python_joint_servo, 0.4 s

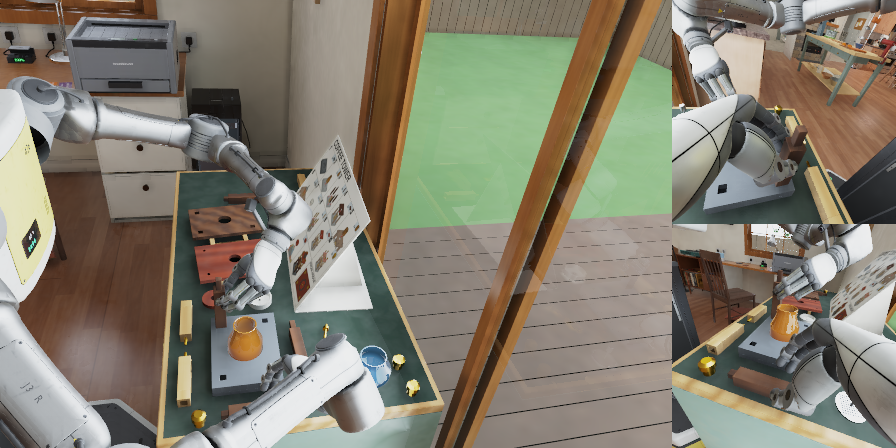R joints 43 53 -43 87 119 -87 -50, 527 -240 50, -48 13 -87, -1 99 16, 32, tips 15 27 133, 25 76 135, 7 75 135, -11 43 71. L joints 60 37 -62 99 122 -69 -11, 450 -18 110, -72 -2 -69, -4 100 1, 18, tips 16 -33 134, 26 -66 135, 9 -67 135, -11 -46 60. Torso joints 723. Base. Camera 452 -827 866, 22 79 -57, 97 -21 9
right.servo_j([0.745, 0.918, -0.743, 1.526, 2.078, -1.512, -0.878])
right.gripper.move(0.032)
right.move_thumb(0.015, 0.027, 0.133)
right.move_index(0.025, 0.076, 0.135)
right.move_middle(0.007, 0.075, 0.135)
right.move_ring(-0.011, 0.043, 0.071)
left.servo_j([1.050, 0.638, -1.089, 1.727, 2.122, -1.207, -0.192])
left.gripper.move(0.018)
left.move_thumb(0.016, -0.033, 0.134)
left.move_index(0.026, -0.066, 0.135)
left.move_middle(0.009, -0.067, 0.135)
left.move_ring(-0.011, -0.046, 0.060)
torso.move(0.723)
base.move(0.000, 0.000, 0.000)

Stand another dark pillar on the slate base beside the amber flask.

right.servo_j([0.728, 0.879, -0.758, 1.482, 2.043, -1.500, -0.915])
right.gripper.move(0.033)
right.move_thumb(0.014, 0.026, 0.134)
right.move_index(0.025, 0.076, 0.136)
right.move_middle(0.007, 0.076, 0.135)
left.servo_j([1.050, 0.637, -1.090, 1.727, 2.121, -1.208, -0.193])
left.gripper.move(0.003)
left.move_thumb(0.020, -0.066, 0.120)
left.move_index(0.023, -0.052, 0.130)
left.move_middle(0.006, -0.047, 0.125)
left.move_ring(-0.011, -0.046, 0.061)
